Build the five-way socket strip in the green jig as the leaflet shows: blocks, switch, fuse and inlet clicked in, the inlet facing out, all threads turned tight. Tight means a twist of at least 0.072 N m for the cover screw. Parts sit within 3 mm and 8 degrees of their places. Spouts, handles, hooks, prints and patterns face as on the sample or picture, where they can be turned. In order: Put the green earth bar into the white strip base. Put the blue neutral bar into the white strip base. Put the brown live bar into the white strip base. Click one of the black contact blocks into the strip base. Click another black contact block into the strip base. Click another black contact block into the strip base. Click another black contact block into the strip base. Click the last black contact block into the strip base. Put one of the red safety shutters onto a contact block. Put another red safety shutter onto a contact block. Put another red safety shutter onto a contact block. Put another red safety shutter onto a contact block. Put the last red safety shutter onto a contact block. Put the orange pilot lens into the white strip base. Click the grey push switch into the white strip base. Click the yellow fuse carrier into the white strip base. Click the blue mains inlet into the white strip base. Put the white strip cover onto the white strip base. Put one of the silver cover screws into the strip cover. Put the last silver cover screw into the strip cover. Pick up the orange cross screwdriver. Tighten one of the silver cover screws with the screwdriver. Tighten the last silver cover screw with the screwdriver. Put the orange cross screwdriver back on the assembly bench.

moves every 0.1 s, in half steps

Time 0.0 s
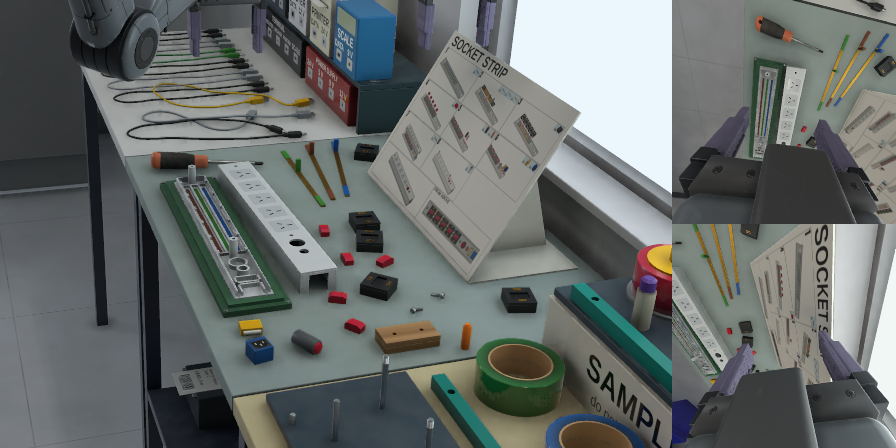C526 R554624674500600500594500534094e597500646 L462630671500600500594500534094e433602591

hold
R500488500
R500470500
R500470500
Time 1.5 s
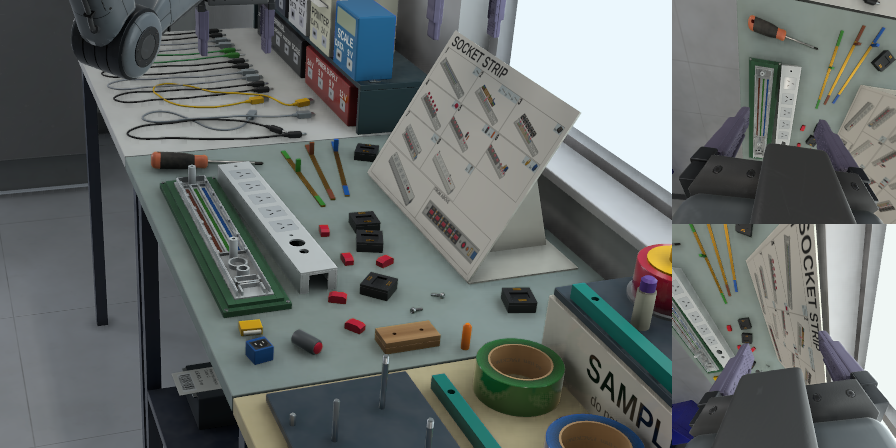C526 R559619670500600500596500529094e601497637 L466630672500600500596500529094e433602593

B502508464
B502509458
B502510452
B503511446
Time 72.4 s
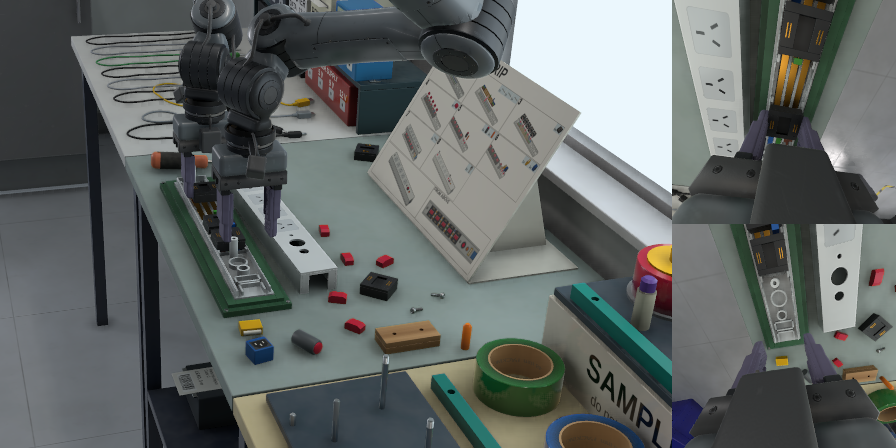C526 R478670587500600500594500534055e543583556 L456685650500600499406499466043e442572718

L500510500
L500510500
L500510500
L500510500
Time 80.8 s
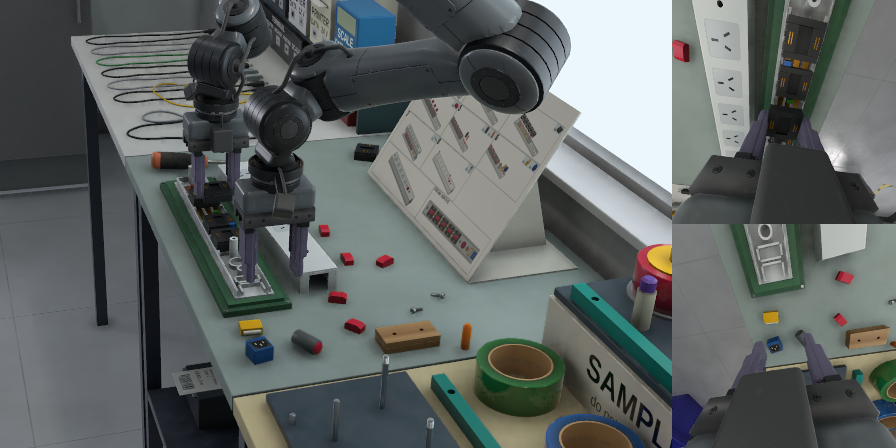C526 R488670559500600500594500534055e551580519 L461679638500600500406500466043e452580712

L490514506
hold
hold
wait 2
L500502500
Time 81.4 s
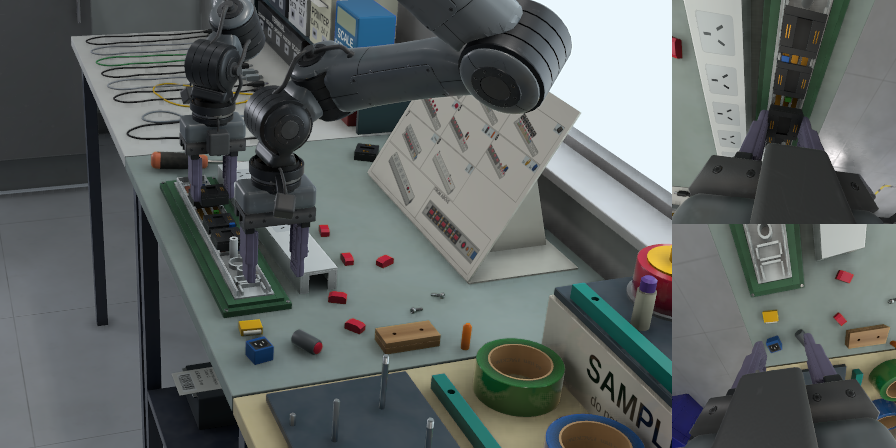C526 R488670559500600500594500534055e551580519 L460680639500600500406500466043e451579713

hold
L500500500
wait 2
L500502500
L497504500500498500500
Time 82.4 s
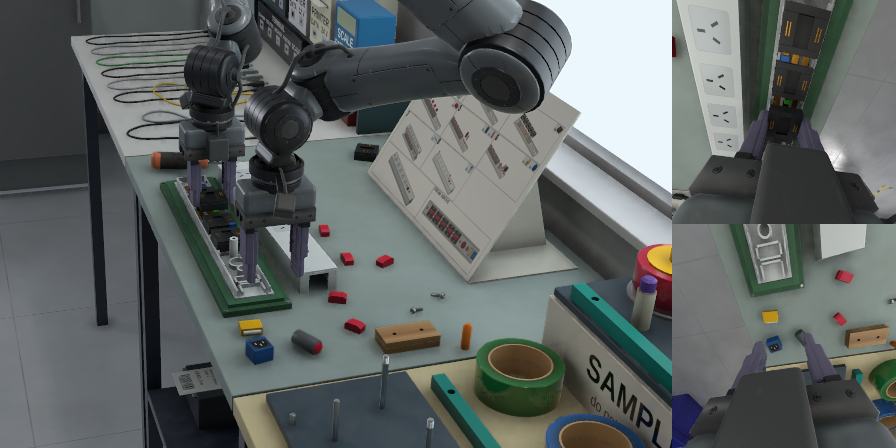C526 R488670559500600500594500534055e551580520 L460683639500600500406500466043e451580712

L500510500
L500510500
L500510500
L500510500
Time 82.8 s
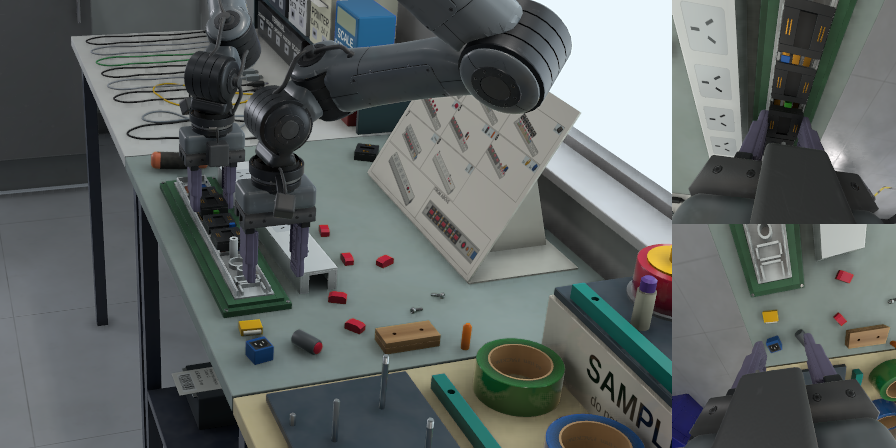C526 R488670559500600500594500534055e551580520 L460685639500600500406500466043e451581712

L500510500
L499510499
L499510499
L499512501
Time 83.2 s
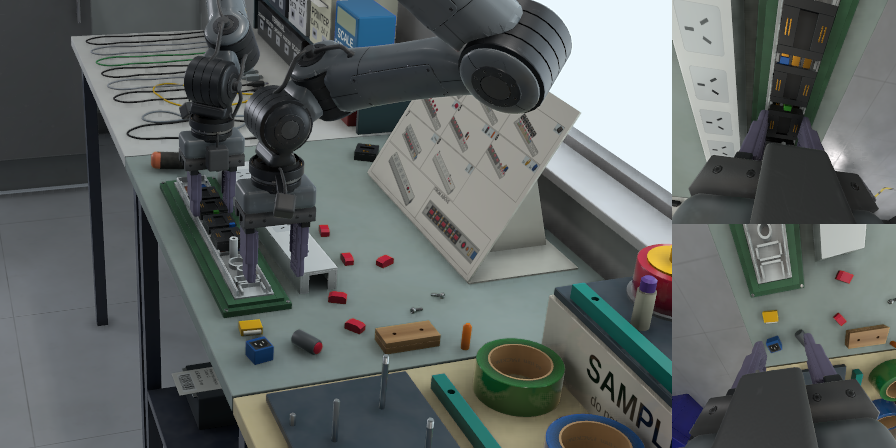C526 R488670559500600500594500534055e551580520 L460687638500600500406500466043e452582711

L499514501
L499520501
L499524501
L499528501
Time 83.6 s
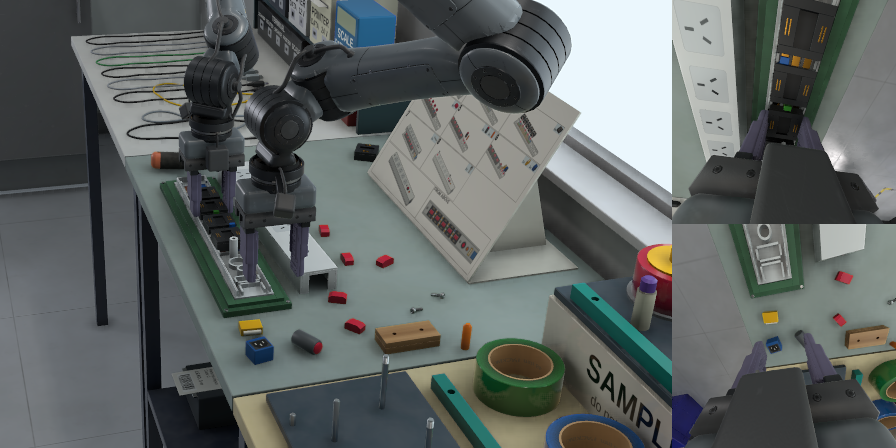C526 R488671559500600500594500534055e551580520 L460687638500600500406500466043e451582711

R500500497
hold
hold
hold
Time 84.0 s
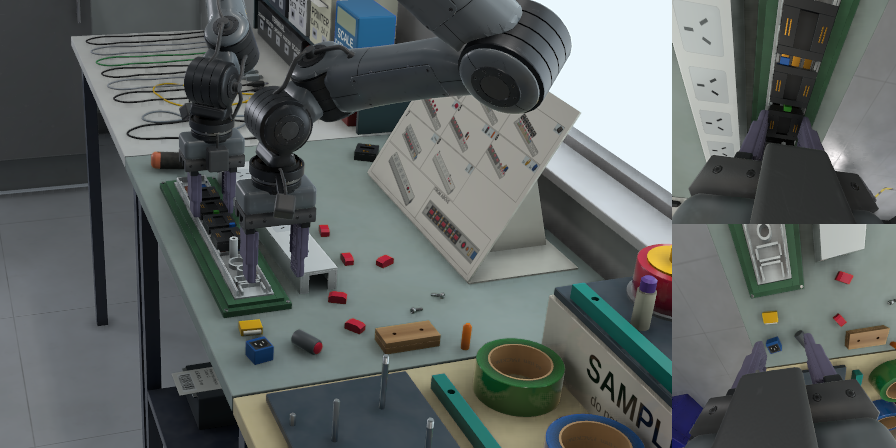C526 R488671559500600500594500534055e551580519 L460687638500600500406500466043e452582711

L499514501
L499504501500500500512
L499502501
L499500501
hold
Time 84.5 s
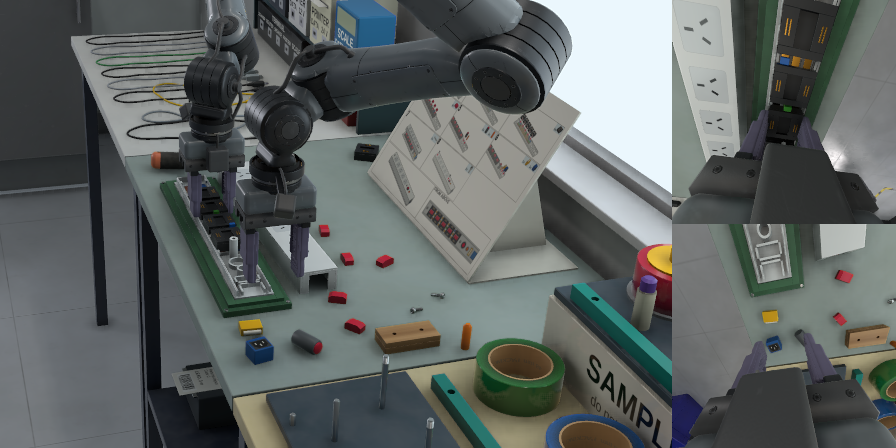C526 R488670559500600500594500534055e551580520 L460687638500600500406500466043e451582711

hold
hold
hold
hold
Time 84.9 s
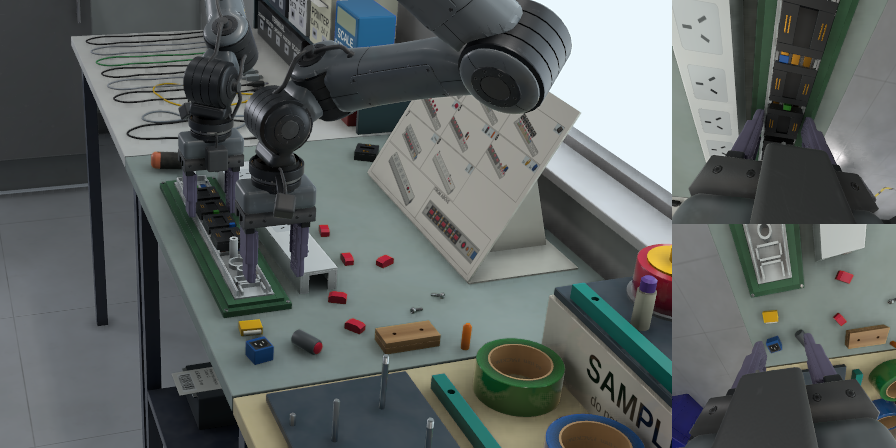C526 R488670559500600500594500534055e551580520 L460687639500600500406500466055e451582711

hold
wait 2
L508470509e501484513
L520442525500498500509e497466527
L546452558500486500500e491452535
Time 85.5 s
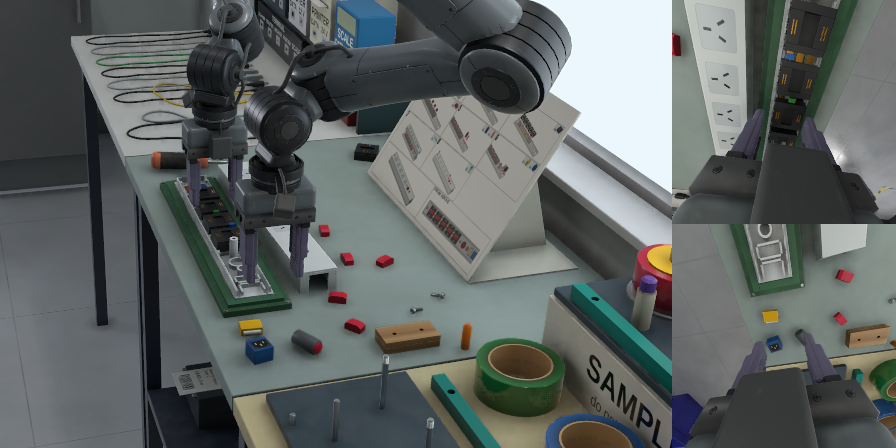C526 R488670559500600500594500534055e551580519 L462680641500600500406500465055e451578714

L567476585500474500500
L581492600500464500500
L580500602500458500500
L579502601500458500500
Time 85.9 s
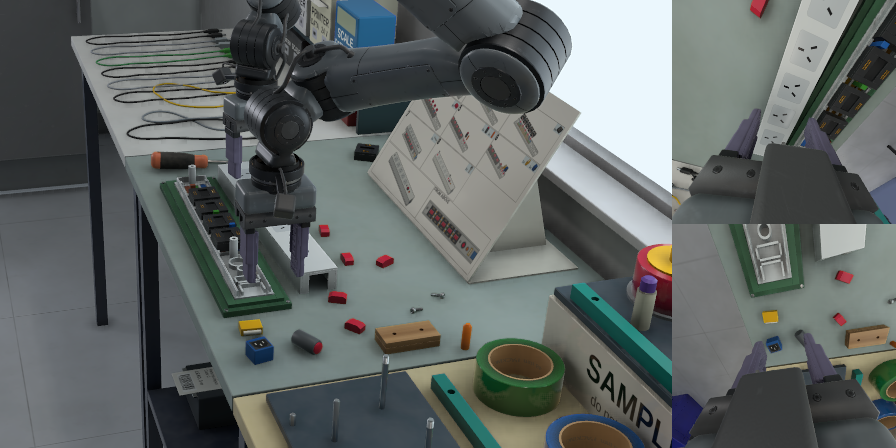C526 R488670559500600500594500534055e551580520 L476677659500600500416500446064e448567721

L581502600500456500500
L582500601501456501500e514476509
L581500600501456501500e521482505
L583502600500456500500e521490503
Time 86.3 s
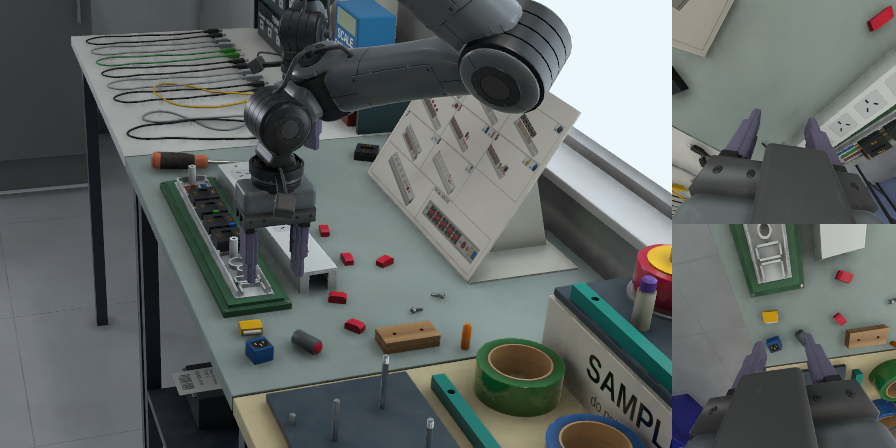C526 R488670559500600500594500534055e551580519 L495677684500600500442500419064e450562723

L579504598500458500500e526496499
L579500601501458499500
L581500600501458499500
L577504595500464500500
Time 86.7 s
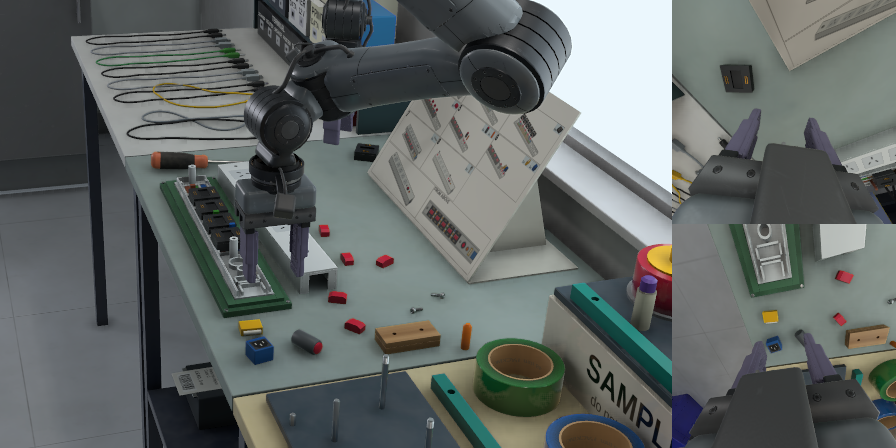C526 R488670559500600500594500534055e551580520 L513678707500600500471500404064e456562722

L570508585500474500500
L549516561501486501500
L526522536
L510516515501500499500
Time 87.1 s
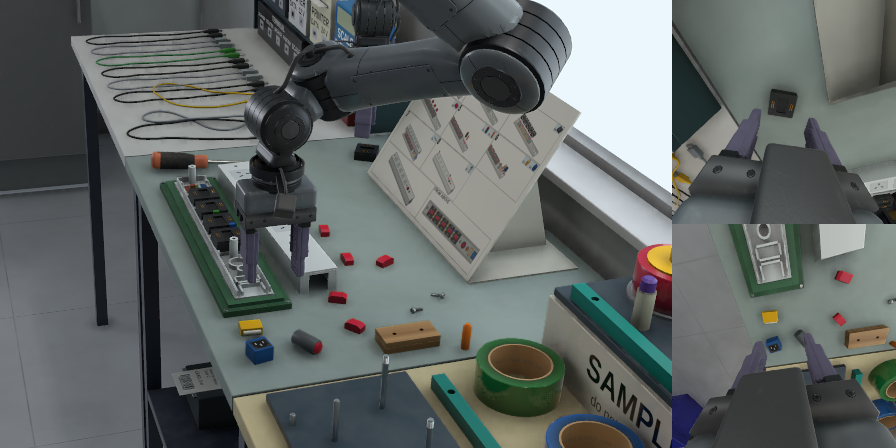C526 R488670559500600500594500534055e551580520 L524681721499600499484499401064e466565717

hold
L499502501
hold
hold
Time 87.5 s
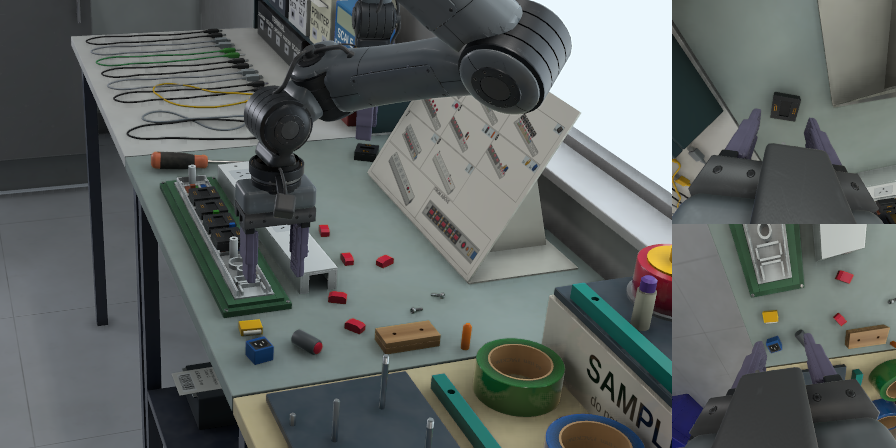C526 R488671559500600500594500534055e551580520 L524682721500600500484500401064e466566717

hold
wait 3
L504520499
L506540498
L506546495
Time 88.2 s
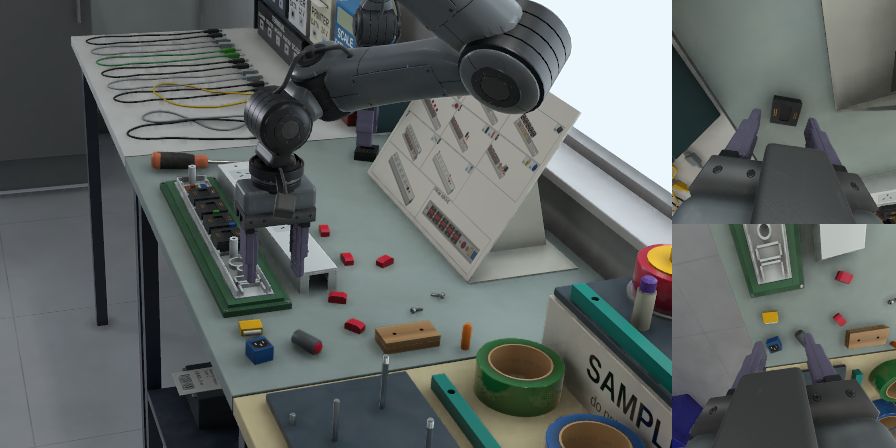C526 R488671559500600500594500534055e551580520 L525686721500600500484500401064e469569715

L501540499
L500526500
L500514500
hold
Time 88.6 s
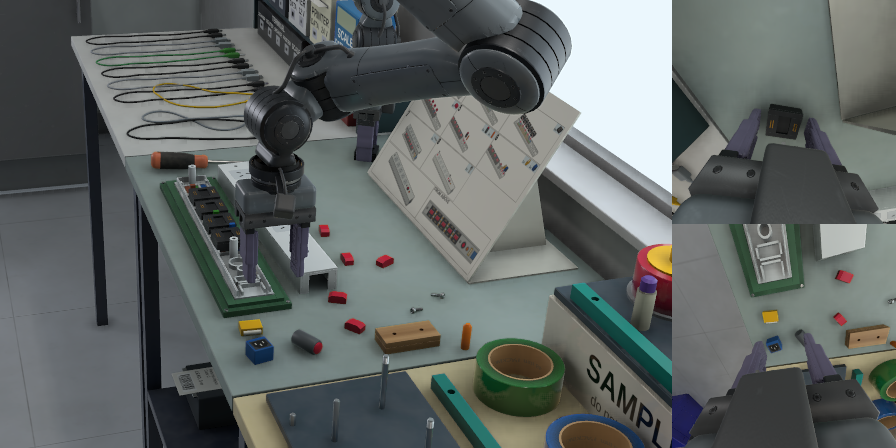C526 R488671559500600500594500534055e551580520 L525692721500600500484500401064e471572712

hold
L500500500500498500460
L500500500500498500460
L500500500500500500460
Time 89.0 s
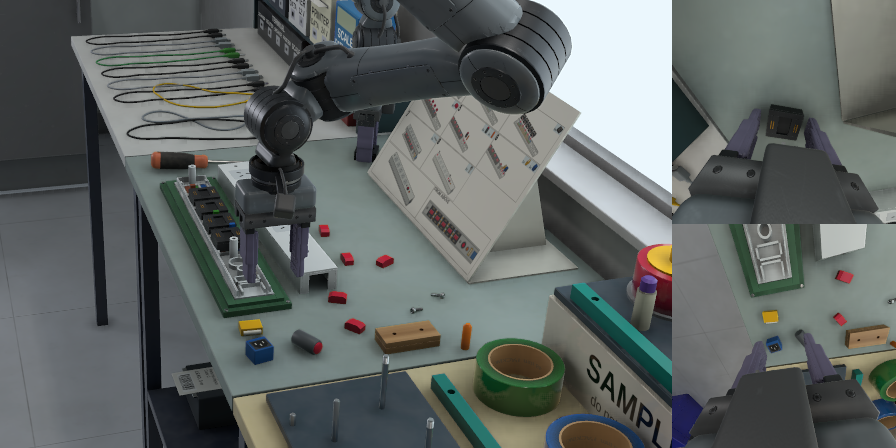C526 R488671559500600500594500534055e551580520 L525693721500600500485500401064e471573711

hold
L500500500500500500460
L500500500500500500490
L500500500500500500490
L500500500500500500490
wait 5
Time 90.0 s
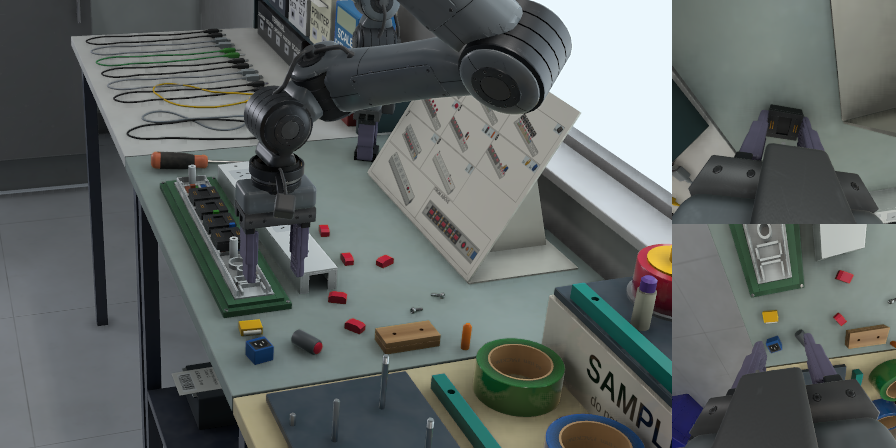C526 R488671559500600500594500534055e551580520 L525693721500600500484500401043e471573711

R529508506500486500479 L493468495e485474522
R559516512500468500500e512474471 L482440486500504500500
R581520519500450500500e517466471 L455444468500514500500
R587524516500438500500e525460489 L420464440499524501500
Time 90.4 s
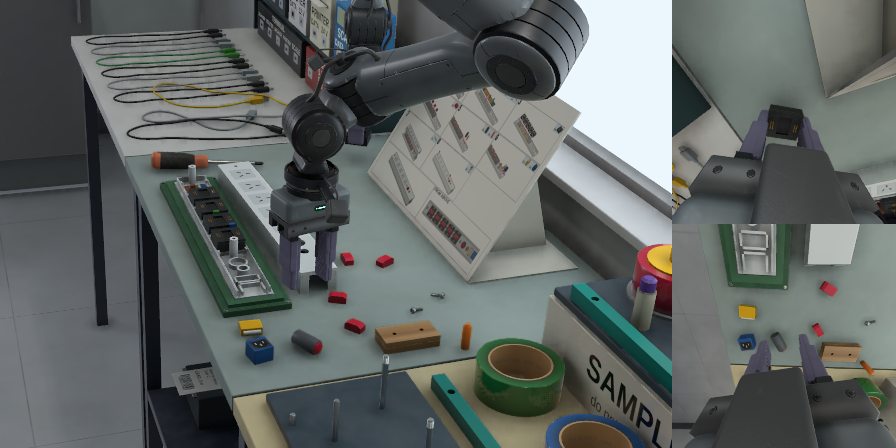C526 R502674562500600500580500560035e554575516 L518682715500600500477500403043e464565718

R587524516500438500500e518468487 L404480428499534501500
R578526516500444500500e510478491 L404486428500542500500
R553530512501464499500 L404490425500546500500
R529530506501484499500 L404490425499546501500
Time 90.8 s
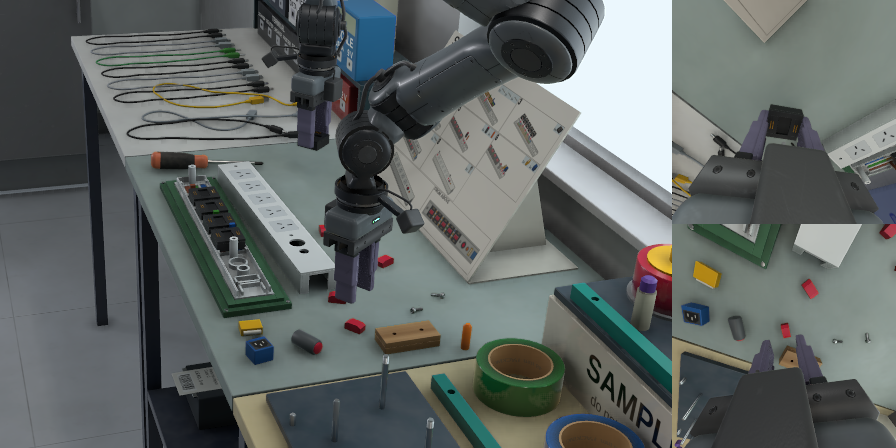C526 R516681565500600500556500583034e557570515 L497679699500600501447501415043e448560724

R510518502 L402490426499546501500
L406490428499544499500
L405490426497544500500
L404490428499546501500
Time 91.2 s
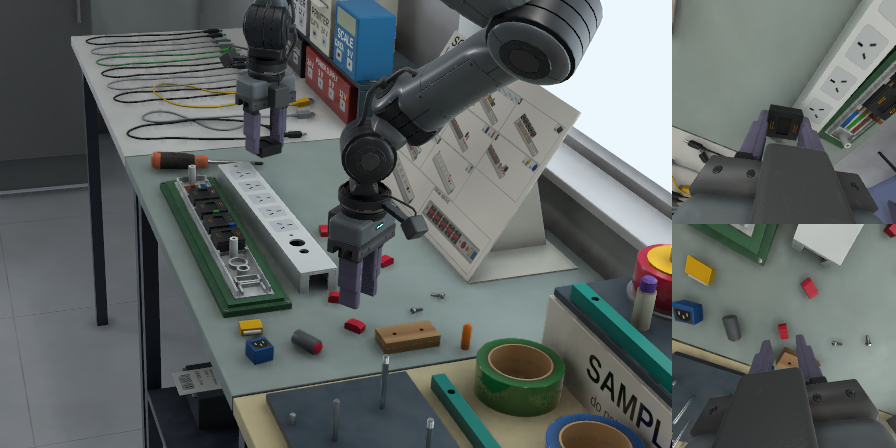C526 R517682566500600500555500584034e556570515 L476677682500600500421500438043e438557725

L406490428500546500500e472494501
L406490428500542500500
L410496432500532500500
L420506440499522501500
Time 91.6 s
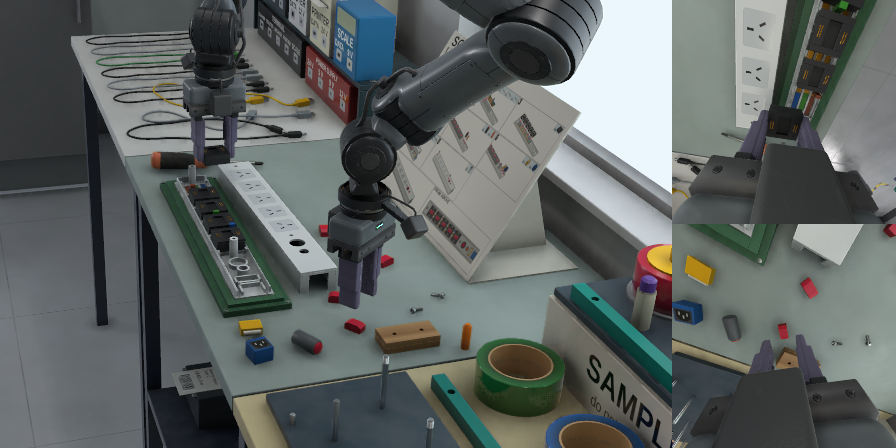C526 R517682566500600500555500584034e556570515 L455676667500600500407500463043e431557724

L450520462499512501500
L480530483499504499500
L496522496
L499508499
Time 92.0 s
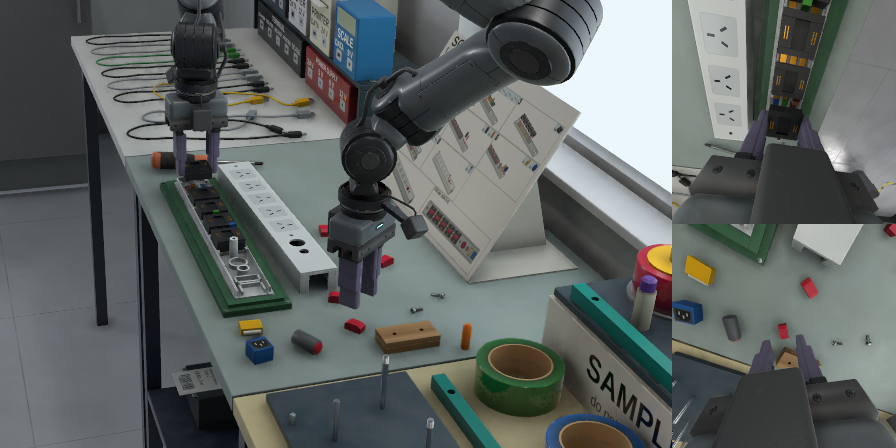C526 R517682566500600500555500584034e556570515 L451680663500600500406500466043e431561723

hold
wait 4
L501502501
L503504503
L501508501
